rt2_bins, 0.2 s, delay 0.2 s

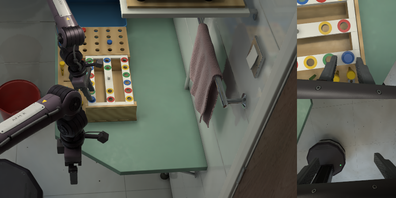R 419 -309 1063, 0 0 -100, 0 -100 0, 110. L 479 139 871, 33 -6 -94, -18 -98 0, 37. Base. Camera 446 -1114 2317, 14 64 -76, 99 -10 9

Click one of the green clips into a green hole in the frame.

0 128 129 128 128 128 128 0 113 158 129 128 128 128 168 128 128 128
